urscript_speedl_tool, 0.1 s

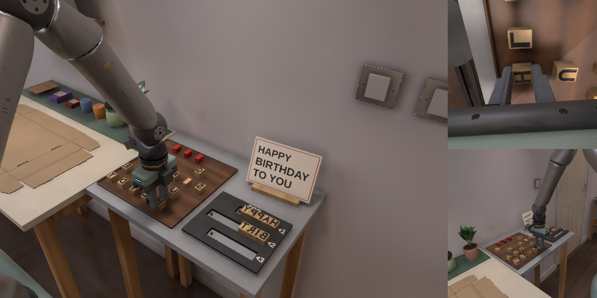R -160 617 675, 0 100 0, 55 0 83, 25. Base. Camera 645, 1 56 83, 100 -2 0

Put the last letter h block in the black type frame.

speedl(in_tool([0.001, 0.000, -0.080, 0.00, 0.00, 0.00]), a=5)
rq_move(255)
set_base([0.000, 0.000, 0.00])
